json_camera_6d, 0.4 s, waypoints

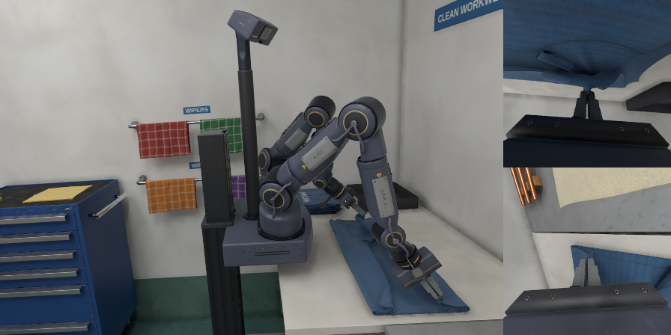R 501 340 910, 65 75 16, -76 63 16, 3. L 458 186 1395, 76 64 13, 2 -22 97, 4. Base. Camera 1420, -7 -97 -22
{"right": {"position": [0.501, 0.340, 0.910], "rotation": [-0.016, 0.225, -0.974, -0.764, 0.626, 0.157], "gripper": 0.003}, "left": {"position": [0.458, 0.186, 1.395], "rotation": [-0.655, 0.734, 0.178, 0.016, -0.222, 0.975], "gripper": 0.004}, "base": [0.000, 0.000, 0.000]}

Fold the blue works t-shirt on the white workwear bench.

{"right": {"position": [0.491, 0.361, 0.915], "rotation": [-0.015, 0.224, -0.974, -0.687, 0.705, 0.173], "gripper": 0.002}, "left": {"position": [0.438, 0.229, 1.404], "rotation": [-0.632, 0.754, 0.178, 0.016, -0.217, 0.976], "gripper": 0.001}, "base": [0.000, 0.000, 0.000]}
